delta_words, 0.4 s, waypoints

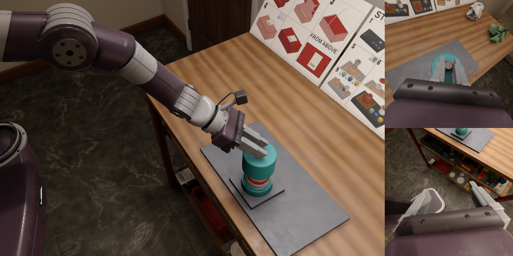R -168 610 51, 28 68 67, 95 -11 -28, 94. L 111 646 482, 78 60 -18, -22 -1 -98, 21. Camera 832, -6 76 65, 100 8 0

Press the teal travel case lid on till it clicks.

R tipaway 0 L down 31 tipaway 0 close 9
